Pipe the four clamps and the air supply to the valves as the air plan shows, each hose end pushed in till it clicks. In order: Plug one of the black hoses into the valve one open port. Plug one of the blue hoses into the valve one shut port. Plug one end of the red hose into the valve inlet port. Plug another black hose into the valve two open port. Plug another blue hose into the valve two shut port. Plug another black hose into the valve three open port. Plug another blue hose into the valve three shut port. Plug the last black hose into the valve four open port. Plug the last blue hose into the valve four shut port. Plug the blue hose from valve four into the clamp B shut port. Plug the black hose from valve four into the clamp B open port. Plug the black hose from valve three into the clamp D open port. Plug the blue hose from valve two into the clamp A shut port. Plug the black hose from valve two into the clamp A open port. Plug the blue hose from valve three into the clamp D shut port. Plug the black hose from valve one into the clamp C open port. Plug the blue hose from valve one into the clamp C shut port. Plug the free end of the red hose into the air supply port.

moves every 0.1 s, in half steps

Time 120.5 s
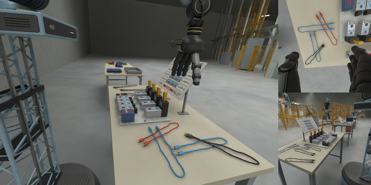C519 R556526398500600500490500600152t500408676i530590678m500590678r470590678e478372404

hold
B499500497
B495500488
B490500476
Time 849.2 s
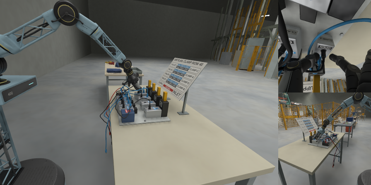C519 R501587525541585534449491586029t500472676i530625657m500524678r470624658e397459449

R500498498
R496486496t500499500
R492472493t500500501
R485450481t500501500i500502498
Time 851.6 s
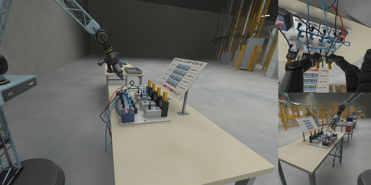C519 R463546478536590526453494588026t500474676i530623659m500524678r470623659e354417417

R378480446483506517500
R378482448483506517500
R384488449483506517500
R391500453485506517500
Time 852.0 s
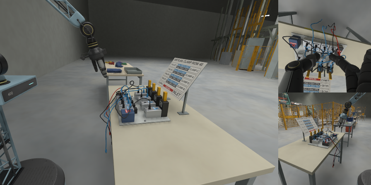C519 R440543468528595515456499590026t500474676i530623659m500524678r470623659e333409418

R409528458489506515500
R429558462495506510500
R454592471499506508500
R469614478502504506500
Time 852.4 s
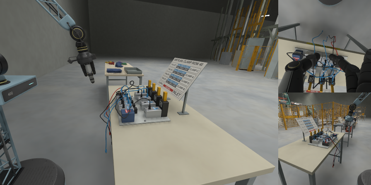C519 R421554458520598508461500592026t500474676i530623659m500524678r470623659e330408418

R477628483506504506500
R479632483506504504500
R479632483506504502500
R479630485506504502500
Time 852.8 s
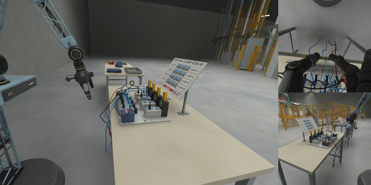C519 R416583455517598512464495593026t500474676i530623659m500524678r470623659e351416419

R481624485504504502500
R483618485504504500500
R483614487504504500500
R487610487504504498500
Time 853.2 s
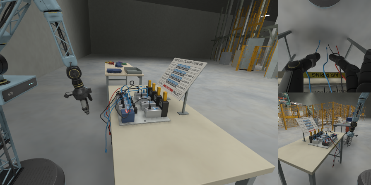C519 R412609452516598515467491594026t500474676i530623659m500524678r470623659e375430424

R493608488502504496500e595586536
R504606494501504492500e591594536
R512604499503504490500e585600539
R522600503505504486500e579604541
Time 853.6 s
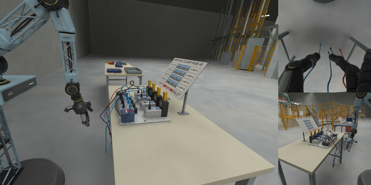C519 R412632450521596516470490595026t500474676i530623659m500524678r470623659e394450431

R529598508505504482500e573610541
R535596510505506480500e565614540
R537596510505506480500e558618534
R539596512505506478500e554622529
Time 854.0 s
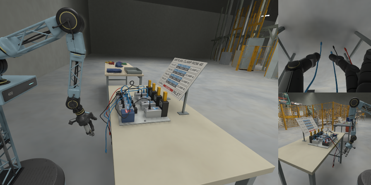C519 R418651452532593519472491595026t500474676i530623659m500524678r470623659e409474438

R539594512505506478500
R537592512505506480500
R531576510505506484500
R522554507503504486500
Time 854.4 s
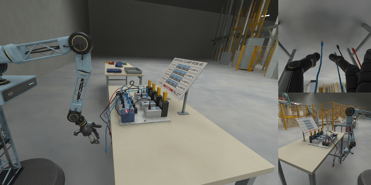C519 R427672455546587520475491596026t500474676i530623659m500524678r470623659e417499443

R514528503
hold
hold
hold
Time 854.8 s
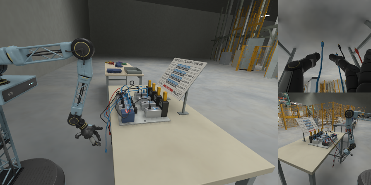C519 R429676455549585520475491597026t500474676i530623659m500524678r470623659e418504444

hold
hold
R502500500
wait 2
R500502500
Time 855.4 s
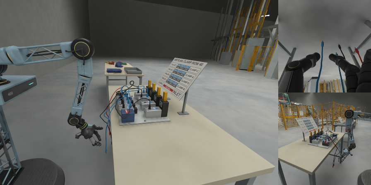C519 R429676455549585520475491597026t500474676i530623659m500524678r470623659e418504444

R502510500502496500500
R506524498502492502500
R510544493504484502500e516542463
R513560491504478504500e519558449
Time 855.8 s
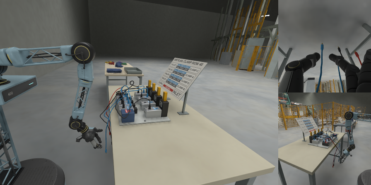C519 R430683455546585526467489594026t500474676i530623659m500524678r470623659e420509441

R517566491506476504500e518562443
R518562493506478502500e515560447
R522550499504484502500
R526534506504490502500
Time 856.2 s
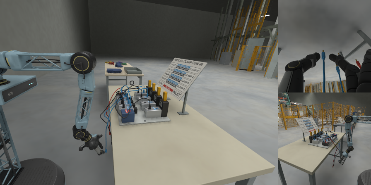C519 R435695454541584535455486588026t500474676i530623659m500524678r470623659e423522431

R531518512
R527510512500498500500
R523506511
R514504507
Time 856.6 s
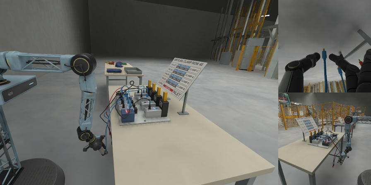C519 R441698456540584536453486587026t500474676i530623659m500524678r470623659e423524430

R506500504
hold
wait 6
R498502498t500504500i500502498m500497500r500502498
Rt500505500m500495500
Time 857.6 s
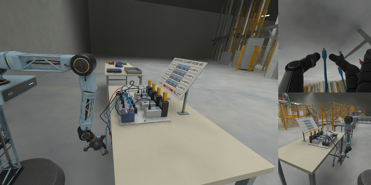C519 R441698457540584536453485587025t500475676i530623659m500523678r470623659e423524431

Rt500505500
Rt500505500m500495500
Rt500505500m500495500
Rt500505500m500495500
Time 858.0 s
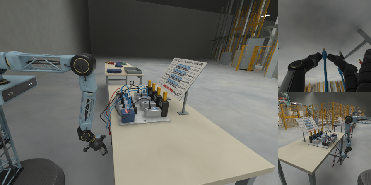C519 R441698457540584536453485587013t500481676i530622660m500517678r470622659e423524430

Rt500505500m500495500
Rt500506497i500502498m500491496r500502498
Rt500518492i500499501m500472486r500499501
Rt500528484i500496503m500457473r500496504
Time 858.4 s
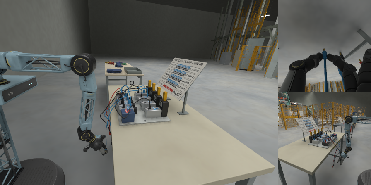C519 R441698457540584536453485587008t500484676i530621661m500515678r470621660e423524431

Rt500530483i500493506m500455470r500493506
Rt500531483i500492506m500454470r500492506
Rt500530484i500492506r500492506
R498498498i500492505r500493505
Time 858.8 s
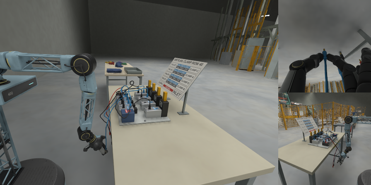C519 R441698457540584536453486587006t500485675i530612667m500514677r470612667e423524431

R492494495i500494504r500494504
R483486491i500495503
R471474484i500494503r500497502
R460460475r500497502
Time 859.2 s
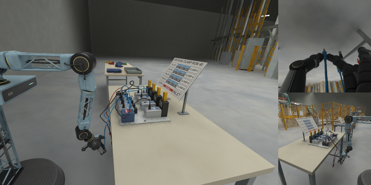C519 R437695454540584535453486587006t500485675i530604672m500514677r470607671e423522430

R454438471496500502500i500496502e495436492
R454418471490500505500i500495502r500499500e488410505
R462404472486500507500e479388517
R470396476487498509500i500495502r500499500e469376522
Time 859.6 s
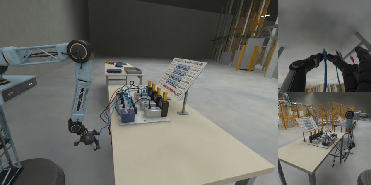C519 R428678448538587530454489588006t500485675i530598675m500514677r470604672e420504431

R476392477487498511500i500497501r500496502e459370523
R479394481485498511500e453370519
R481398481485498511500m500454469r500495502e447374515
R483400481485498511500e441378512
